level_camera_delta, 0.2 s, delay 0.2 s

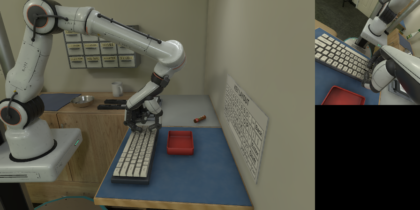R -56 374 667, 13 99 -3, -97 14 18, 8, tips 24 45 154, 25 88 157, 9 61 105, -15 57 94, -30 56 84. Base. Camera 412, -1 37 93, 100 4 0

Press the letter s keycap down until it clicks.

R505500500500500500499t500501501i500499500m500500500r500500500l500500500 B500500500
